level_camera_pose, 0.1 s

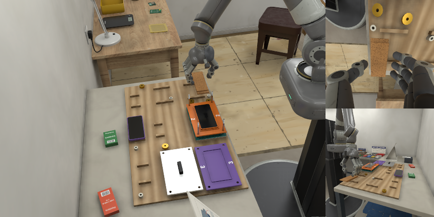R 114 892 1275, -3 99 14, -99 -2 -14, 65, tips 0 -45 176, 30 43 178, 0 43 178, -30 43 178. Base. Camera 966, -4 65 76, 100 7 0
R528723569497599514401498486065t500500500i500500500m500500500r500500500 B500500500

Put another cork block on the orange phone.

R528724569497599514401498486066
